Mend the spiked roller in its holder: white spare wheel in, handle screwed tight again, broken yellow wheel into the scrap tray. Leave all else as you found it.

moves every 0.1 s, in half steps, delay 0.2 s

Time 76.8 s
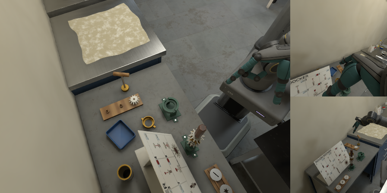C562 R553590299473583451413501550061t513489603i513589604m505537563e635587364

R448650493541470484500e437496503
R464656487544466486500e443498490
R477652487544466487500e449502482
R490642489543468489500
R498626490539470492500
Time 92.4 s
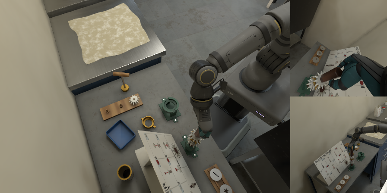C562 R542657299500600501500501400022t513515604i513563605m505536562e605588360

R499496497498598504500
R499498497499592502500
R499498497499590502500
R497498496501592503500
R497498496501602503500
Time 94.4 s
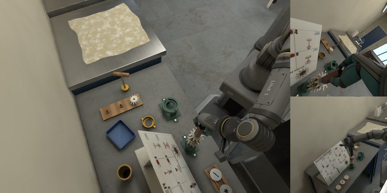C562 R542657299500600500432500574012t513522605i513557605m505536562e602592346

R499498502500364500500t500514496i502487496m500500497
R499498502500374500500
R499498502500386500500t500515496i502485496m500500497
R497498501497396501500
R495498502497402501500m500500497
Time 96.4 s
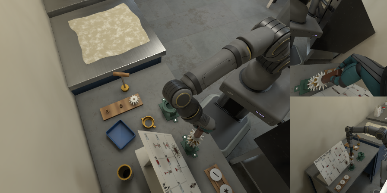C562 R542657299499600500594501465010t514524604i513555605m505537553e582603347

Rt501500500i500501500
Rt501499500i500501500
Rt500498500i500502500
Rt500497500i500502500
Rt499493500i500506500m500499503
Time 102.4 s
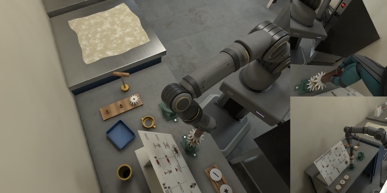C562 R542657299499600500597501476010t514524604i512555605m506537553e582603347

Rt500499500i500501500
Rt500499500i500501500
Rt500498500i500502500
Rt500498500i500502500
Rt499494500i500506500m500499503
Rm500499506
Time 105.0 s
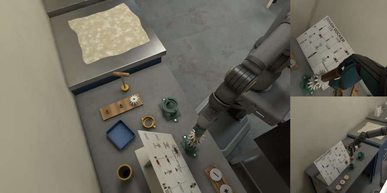C562 R543657299502600501419502442022t513516605i512563606m506536563e617585366

R495496497500630504500
R494496499501640503500
R496498500501644503500
R497500501502646501500
R500500500502638501500t499505500i500495500
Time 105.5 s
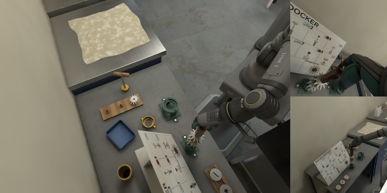C562 R542657299501600500402501521022t513516605i512563606m506536563e611587358

R502502501503616499500i500494500
R502502501503584499500t500506500i500493500
R502500501503550499500t500505500i500493500
R500500500502508501500t500505500i500493500
R499500502500452500500t500501499i500497499
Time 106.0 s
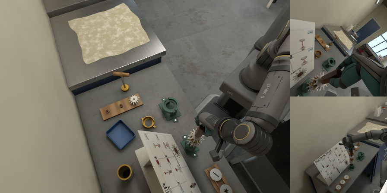C562 R542657299500600500457500590014t512520605i512558606m506536563e598596342

R499500502500402500500t501507498i501492497m500500499
R499500502501370498500t501514496i502486495m500500497
R501498503500358500500t501518495i503484494
R502498501500356500500t501517495m500500497
R502498501500358500500m500500497
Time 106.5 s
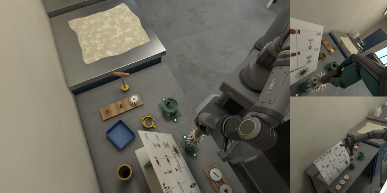C562 R542657299500600500428500570011t513522604i513554605m506536561e603592347

R500498500500366500500
R499498502498376499500i502484495m500500497
R499498502498388499500
R496498503497398501500
R495498502497404501500m500500498
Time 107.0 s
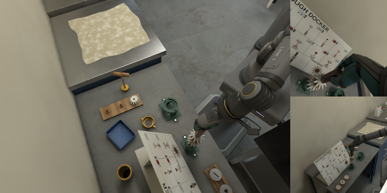C562 R543657299501600501403501478010t514523604i513554605m506536557e616585364

R495498502497404501500
R496498500498400499500
R496498498498394499500t500515495m500501498
R497498496498382499500
R497498496496368498500
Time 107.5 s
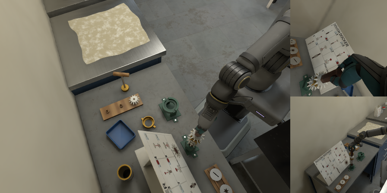C562 R543657300500600502442501419010t514523604i513554605m506536554e615585366

R496498498496360498500
R496498498497356496500
R498498499497356496500
R498498499500354496500
R500498500500354496500
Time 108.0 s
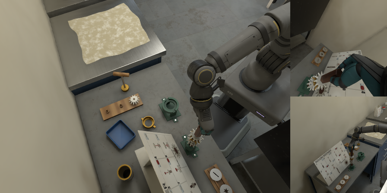C562 R542657299499600501530501405010t514523604i513554605m506537553e599590358

R499498502501358498500
R499498502501378498500
R499498502501406498500t499513497i502487496
R499498502501442498500t500505499i501495499
Rt500499500i500501500
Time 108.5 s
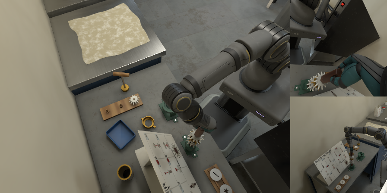C562 R542657299499600500597501475010t514523604i513554605m506537553e581605346

Ri500501500
Rt500498500i500501500
Rt500498500i500502500
Rt500495500i500506500m500500501
Rt499495500i500507500m500499505
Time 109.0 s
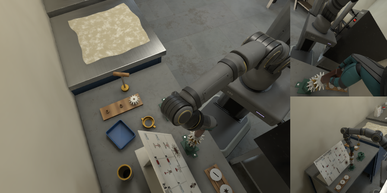C562 R542657299500600500600500500014t514521604i512557606m506537553e579609342

Ri500505500m500498506
Rm499499506
R500498500500508500500m499500505
R500498500500546500500
R498498499500590500500m500501502
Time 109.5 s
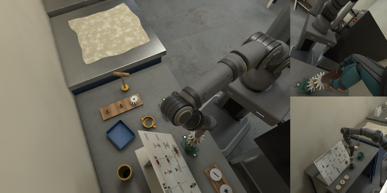C562 R542657299500600500600500500021t513516604i512563606m505536559e579609342

R499498502500624500500
R499498502500638500500
R500498500500644500500
R500498500498644499500
R499498502498644499500
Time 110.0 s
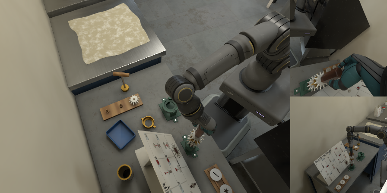C562 R542656299499600501577501436022t513515604i512564606m505536562e585599350

R499498502499642502500
R499498502499640502500
R499500502499638502500
R499500502499626502500
R500498500499610502500
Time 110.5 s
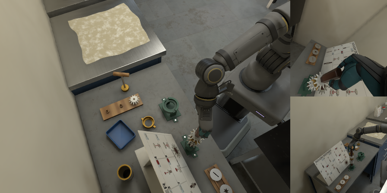C562 R542656299500600501484501401022t513515604i512564606m505537562e606587361

R498496499499600502500
R499496497499594502500
R497498496498594504500
R497498496500596504500
R496498498501610503500
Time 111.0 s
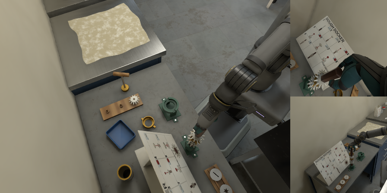C562 R543657299502600501419502442022t513515604i512564606m505537562e617585366

R495496497501626503500
R494496499501638503500
R496498500500642504500
R497500501503644504500
R500500500504640502500t500502500i500496500
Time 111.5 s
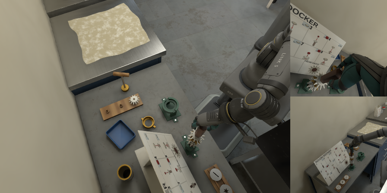C562 R542656299501600500403501522022t513515604i512564606m505537562e612586360

R500500500503620499500t500505500i500493500
R503502499503594499500i500493500
R502502501503558499500t500504500i500493499
R502500501502524501500t500504500i501493499
R499500502500468500500t500504500i501494500
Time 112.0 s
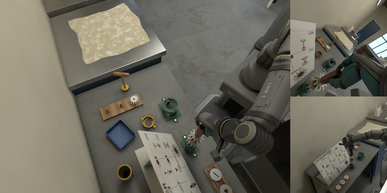C562 R542656299500600500454500589015t513520604i513557606m505537562e599595343

R499500502500416500500t500501500i500498500
R499498502501378498500t501507498i501493498m500500499
R499498502500362500500t501513496i502487495m500500497
R500498500500358500500t500516495i502485494
R502498501500358500500t500517495i502484494m500500497
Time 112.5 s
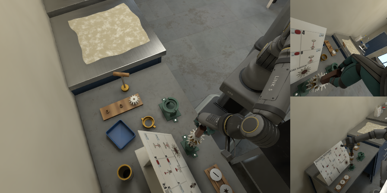C562 R542656299500600500423500564011t514521604i513554605m505537561e603592347

R502498501500366500500m500500497
R501498503498376499500
R499498502498388499500t500516496m500500497
R497498501498396499500
R497498501497402501500
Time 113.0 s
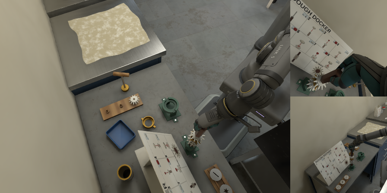C562 R543657299501600501404501472010t514522604i513554605m505537557e616585363

R495498502497402501500m500500498
R495498502498398499500
R494498499498394499500
R497498496496384498500m500501499
R497498496496372498500
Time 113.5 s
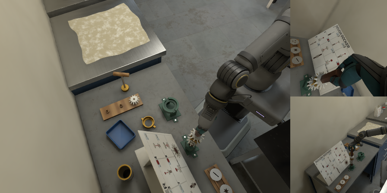C562 R543656300500600502447502415010t514522604i513554605m505537554e615585366

R497498496496362498500
R496498498496356498500
R498498499497356496500
R498498499500356496500
R500498500500356496500
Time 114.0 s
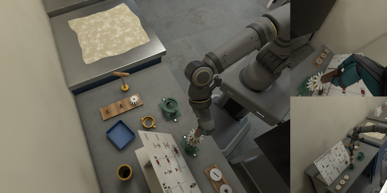C562 R542656299498600501537502407011t514522604i513554605m505538553e600590358

R499498502499356497500
R499498502499374497500
R499498502501400498500t499514496i503485495
R500498500503436499500t499506498i501493498
Rt500499500i500501500
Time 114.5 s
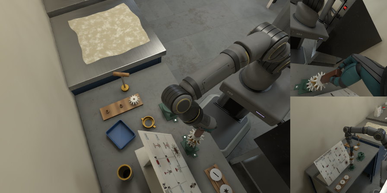C562 R542656299499600499598501481011t514522604i513554605m505538553e581604346

hold
R499498502t500499500i500502500
Rt500498500i500502500
Rt500496500i500503500
Rt500495500i500506500m500499504
Rm500498506
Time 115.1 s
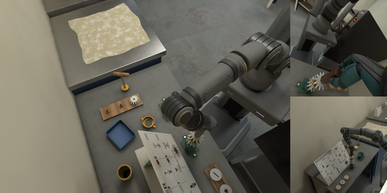C562 R542656299499600500600501501015t514520604i513557605m505538553e579609342

Rt499498500m500499506
R500500500500506500500m500500505
R500500500500542500500i500501500
R500500500500586500500m500500502
R499498502498620499500
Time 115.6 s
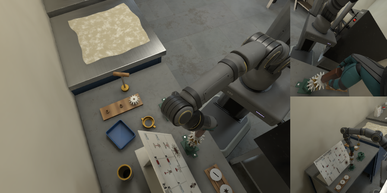C562 R542656299499600500600501499022t513515605i513563605m505536560e579609342

R501498503498636499500m500500501
R499498502498640499500
R499498502500642500500
R499498502500642500500
R499498502499642502500
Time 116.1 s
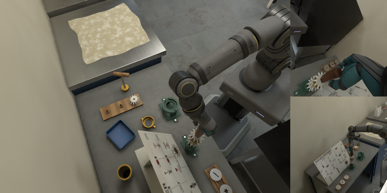C562 R542656299500600501564501423022t513515605i513563605m505536562e588596353

R499498502499642502500
R499500502499640502500
R499498502499628502500
R500498500499612502500
R499496497498600504500
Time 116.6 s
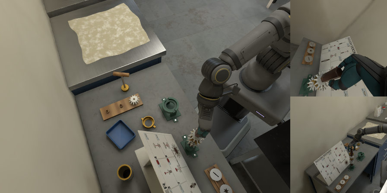C562 R542657299501600502467502406022t513515605i513563605m505536562e609586363

R500498496498594504500
R500498496501592503500
R497498496501594503500
R496498498501608503500
R494496499500624504500
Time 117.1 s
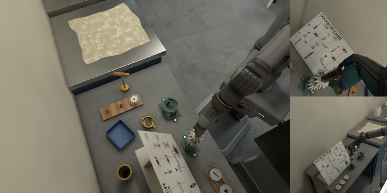C562 R543657299501600501413502451022t513515605i513563605m505536562e617585366

R494496499500636504500
R494496499500642504500
R496498498501644503500
R500500500502640501500t500503500i500498500
R502502501502620501500t500505500i500495500
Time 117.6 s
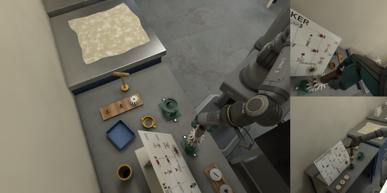C562 R542656299500600499408501539022t513515605i513563605m505536562e610587357

R502502501503594499500t500505500
R502500501503558499500t500505500i500495500
R499500502501524498500t500504500i500495500
R499500502500466500500t500504500i500495500
R497500501500412500500t500504500i500495500
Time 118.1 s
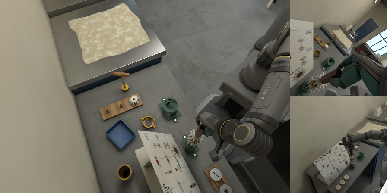C562 R542656299500600500456500590013t513521605i513558605m505536562e598596342

R499498502500374500500t500505499i501495499
R502498501500358500500t500511497i502489497m500500498
R501500503500352500500t501516494i503484494m500500497
R502500501500352500500
R499498502500364500500t500517495i502483495m500500497
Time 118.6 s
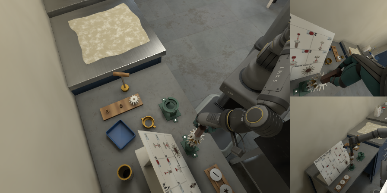C562 R542656299500600500409500542010t513523605i513555605m505536561e606589352

R499498502500380500500i502484495
R499498502498392499500m500500497
R497498501497398501500
R496498500497402501500
R496498500497404501500t502517495m500500497
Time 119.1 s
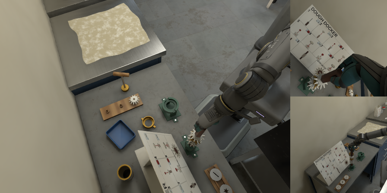C562 R543656299501600501412502453009t513524604i513555605m506536557e617585365

R496498500498396499500
R496498498498384499500
R495498497496386498500
R495498497496402500500i503483494m500501499
R496492498496432498500
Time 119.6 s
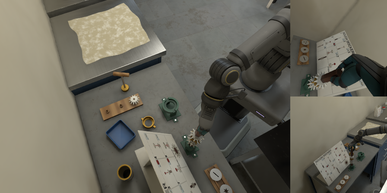C562 R543656299500600502468502405009t513524604i513555605m506536554e613586365

R498484499
R500478500
R500476500
R500480500
hold
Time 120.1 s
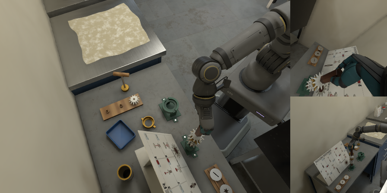C562 R542654299500600500505500400010t513524604i514554605m506537553e605588360

hold
hold
R500498504
R508502526500504500500
R516510554500510500500
R523538582500518500500
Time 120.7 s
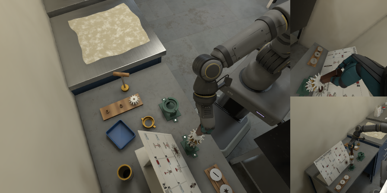C562 R542652299500600500505500400010t513524604i514554605m506537553e605588361

R528570595500526500500
R526608585500530500500
R521634568500530500500
R516650554500528500500
R514652546503526499500
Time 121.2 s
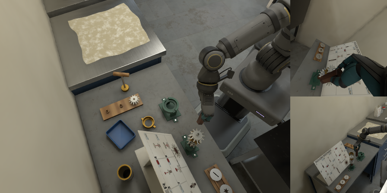C562 R547662314500600500492500400010t513524604i514554605m506537553e613585367

R513638542503524499500
R510620536503522499500
R508594526502516501500
R505572518
R503554508
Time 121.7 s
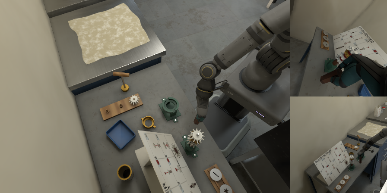C562 R550691324500600500473500404010t513524604i514554605m506537553e605587364

R500542504500502500500t502513496i501488496
R498526499t501504499i500496499
R498512499t500499500i500501500
Rt500499500i501501500
Rt500498500i501501500
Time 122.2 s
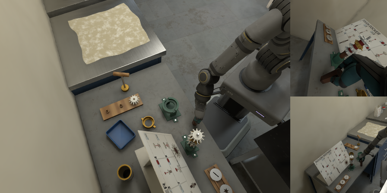C562 R551704326500600500469500405010t513523604i513555605m506537553e597590361

Rt500498500i500502500
Rt500494500i500505500m500500501
Ri500506500m500499505
Ri499504500m500500505
Rm500500505
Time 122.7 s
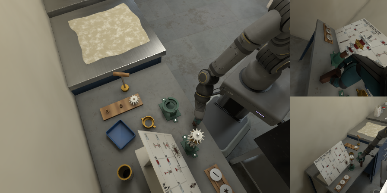C562 R551704326500600500469500405016t513519604i514559606m506537553e596591361

R500486500m500500505
R500462500
R495444497499510502500t500498500i500502500
R486438493498524504500m500500501
R475442488496540503500
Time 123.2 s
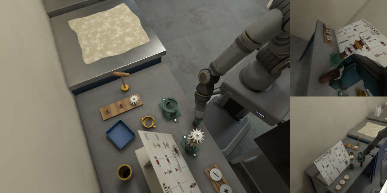C562 R551702326500600500469500405021t513516604i513563606m506537561e598590361

R466446484496550503500
R460450481493560501500
R458452480491568500500
R458452480485574499500
R458450480481580498500
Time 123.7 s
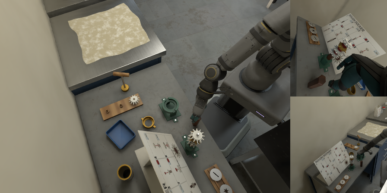C562 R546690323498600498445498417024t513514604i513564606m506537562e609586365

R458452480477584498500
R460452481472588498500
R469454481470588499500
R483456481468586498500
R498460481465584499500
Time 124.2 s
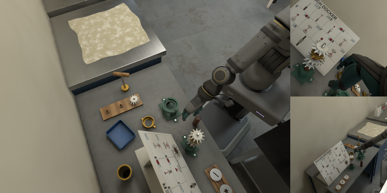C562 R537680319496599486408491462024t513514604i513564606m506537562e614585366

R512466479462580500500
R527470480463574503500
R542476478463568503500
R553478476465562503500
R558480476467556504500
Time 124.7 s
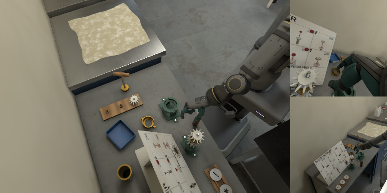C562 R537672314482593468403490524024t513514604i513564606m506537562e618585367

R557482478471550506500
R551484480474546508500
R542488482479542508500
R531492486481536507500
R518496491486528507500
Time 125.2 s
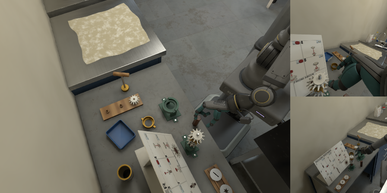C562 R548667309463583458421496562024t513514604i513564606m506537562e622585368

R509498495493518506500
hold
hold
hold
hold
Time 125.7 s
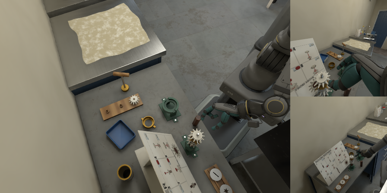C562 R552666307451577459435499576024t513514604i513564606m506537562e620585365

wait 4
R482510487
R466520473
R454530461
R453530458498498499500
R464532468
R476532480
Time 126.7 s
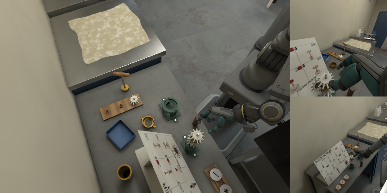C562 R548669304451577459435499576024t513514604i513564606m506537562e615586360

R486532491
R495530497t500503500i500497500
Rt500506500i500495500
R500510500i500494500
Rt500505500i500494500
